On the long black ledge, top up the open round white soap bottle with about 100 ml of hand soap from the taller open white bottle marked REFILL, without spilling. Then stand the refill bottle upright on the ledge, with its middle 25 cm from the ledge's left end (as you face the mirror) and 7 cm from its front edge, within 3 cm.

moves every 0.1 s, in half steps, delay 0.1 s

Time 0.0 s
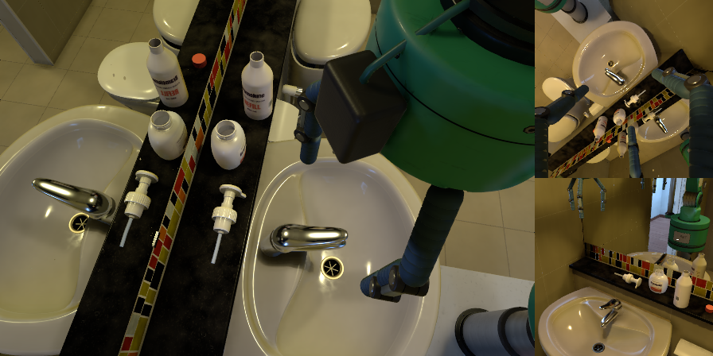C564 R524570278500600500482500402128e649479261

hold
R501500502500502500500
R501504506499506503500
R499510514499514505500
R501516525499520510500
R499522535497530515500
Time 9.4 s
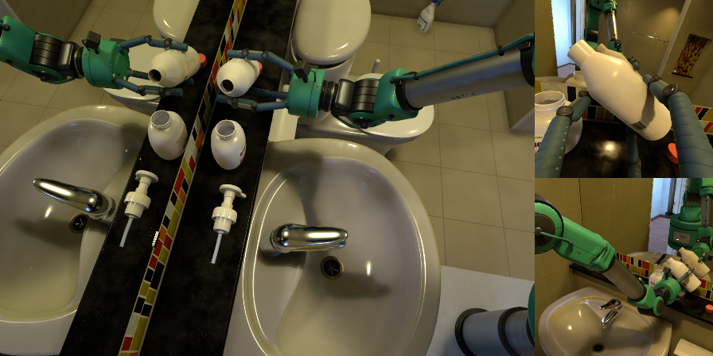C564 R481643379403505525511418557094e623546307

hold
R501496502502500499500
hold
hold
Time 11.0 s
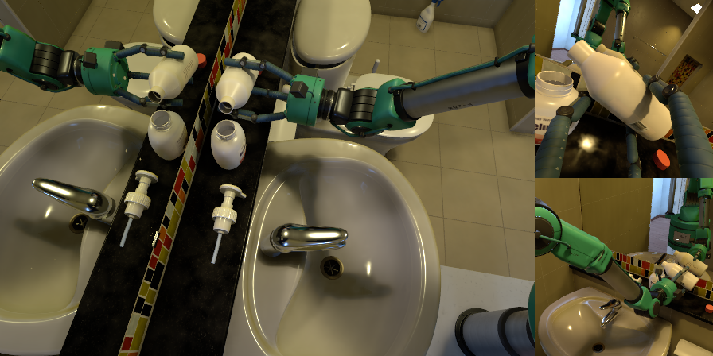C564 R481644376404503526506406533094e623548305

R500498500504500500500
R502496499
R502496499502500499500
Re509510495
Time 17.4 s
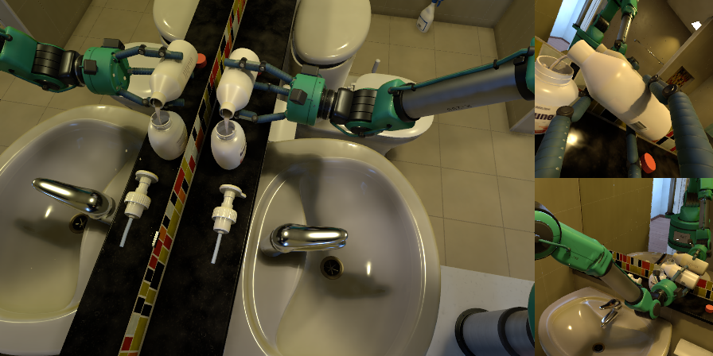C564 R481644378404502527503402517094e624550305

R501498502503500501500
R501498502503500501500
R501496502
R500496500502500499500
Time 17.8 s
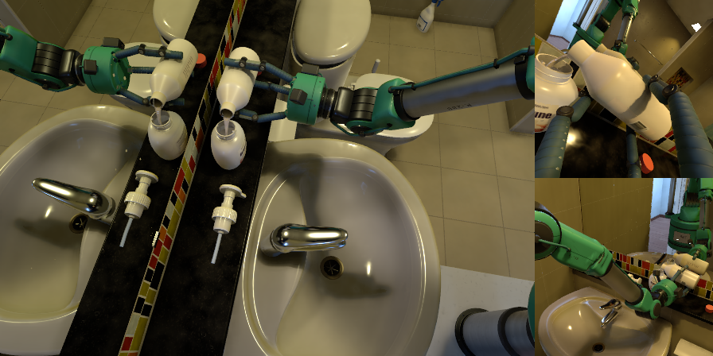C564 R481644378404501527503401516094e623550305

hold
R500496500502500499500
hold
hold
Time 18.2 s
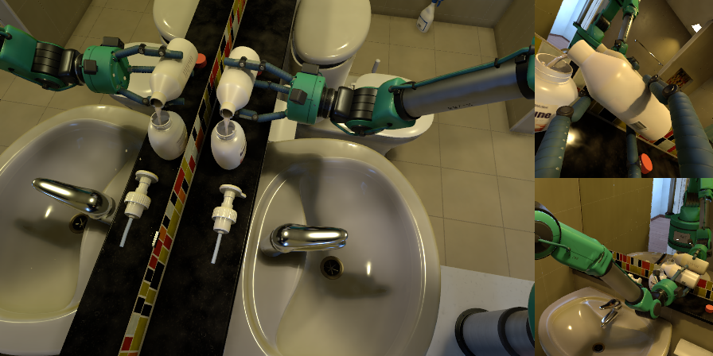C564 R481643378404502527502401515094e624550305

hold
R502498499503500501500
hold
R500498500
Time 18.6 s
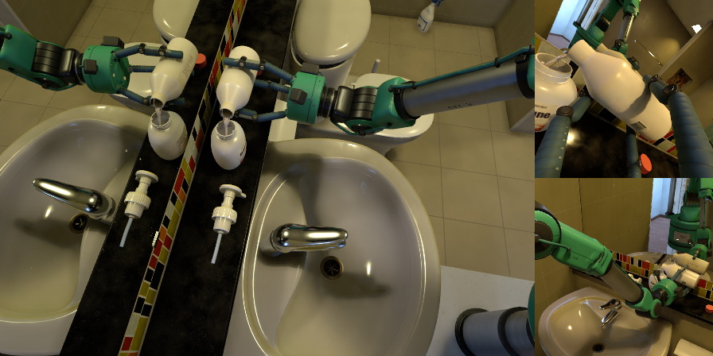C564 R481643378404501527503401514094e624550305

hold
R500496500502500499500
hold
hold
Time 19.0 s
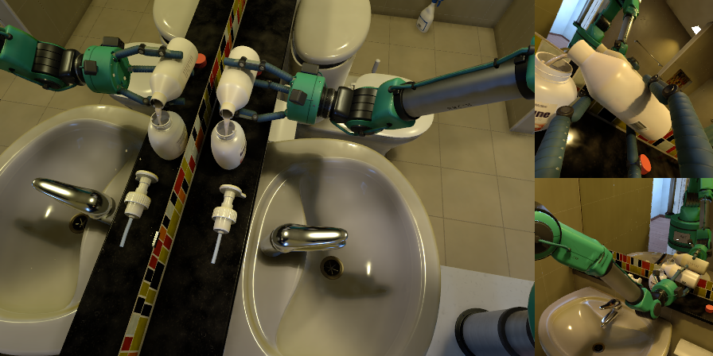C564 R481643378404501527502401513094e624550305

hold
hold
R500498500502500499500
R500498500
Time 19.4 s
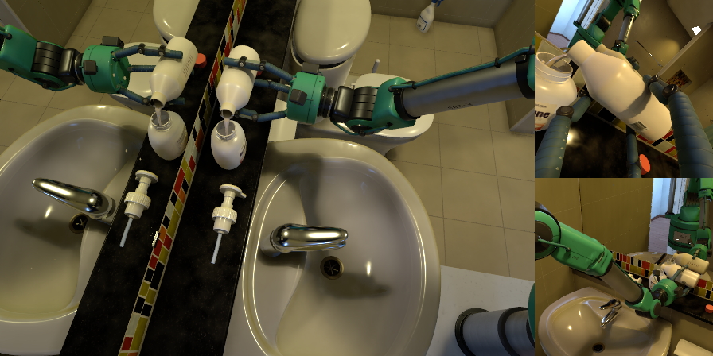C564 R481643378404501527502401513094e624550305

hold
R502496499503500501500
hold
hold
